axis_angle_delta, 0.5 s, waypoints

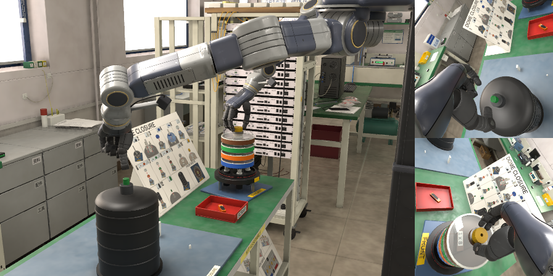R 481 -141 246, 0 -1 -100, 64 77 -1, 34, tips 15 22 125, 23 71 126, 6 71 125, -10 40 66, -21 39 59. L 510 510 278, 0 0 -100, -64 77 0, 30, tips 16 -16 107, 16 -78 107, 7 -44 74, -10 -40 66, -21 -39 59. Base. Camera -111 1341 611, 42 -87 -25, -90 -44 0

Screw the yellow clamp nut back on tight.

right position: -0.1 0.0 0.0; rotation: 0.01 0.01 1.00 27.6; gripper: 3.5; thumb: 0.0 0.0 0.0; index: 0.0 0.0 0.0; middle: 0.0 0.1 0.0; ring: 0.0 0.0 0.0; little: 0.0 0.0 0.0
left position: 0.0 -0.1 0.1; gripper: 2.9; thumb: -0.1 0.0 0.0; index: 0.0 0.0 0.0; middle: 0.0 0.0 0.0; ring: 0.0 0.0 -0.1; little: 0.0 0.0 -0.1
base: 0.0 0.0 0.0
